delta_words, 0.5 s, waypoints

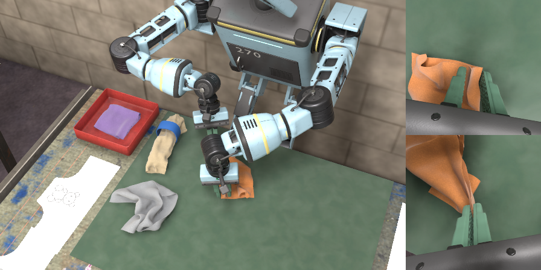R -7 1278 1067, 7 91 -42, -99 2 -14, 3. L 21 1289 883, 12 99 0, -99 12 4, 23. Base. Camera 2158, -3 75 66, 100 3 0

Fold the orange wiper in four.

R right 0 close 2 L right 7 down 4 near 1 tipaway 1 tipright 1 close 3 B500500500
